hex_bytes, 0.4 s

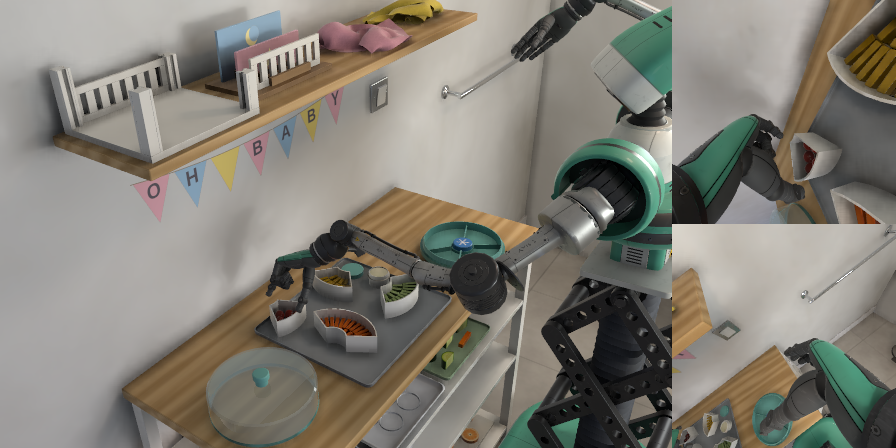R 478 513 1745, -70 60 -39, -16 41 90, 96, tips 15 -12 123, 21 106 124, 4 106 125, -13 107 122, -28 104 102. L -155 931 1244, -40 80 -45, 76 1 -65, 55, tips 15 1 124, 15 -94 126, 6 -44 74, -10 -40 66, -21 -39 60. Base. Camera 1007, -2 51 86, 100 4 0

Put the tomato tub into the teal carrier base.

80080080080080080000080080080080080080080080080080080080080080080082F7FA83C7F97F48056E3800800800800800800800800800800800800800800800800800800
